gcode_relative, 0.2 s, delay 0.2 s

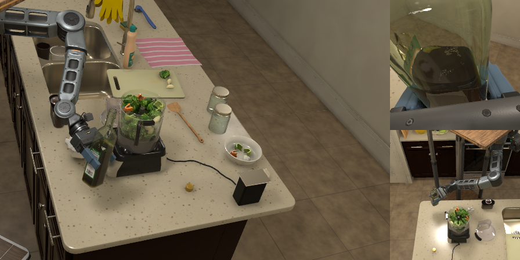R 190 -703 229, -31 -90 -30, -94 26 22, 66. Camera -889 -1219 1355, 77 17 -61, 37 -91 21

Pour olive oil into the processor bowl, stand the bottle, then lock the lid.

G91 G1 X-21.4 Y-6.8 Z-28.9 A-0.9 B-3.8 C-0.5 S56.2
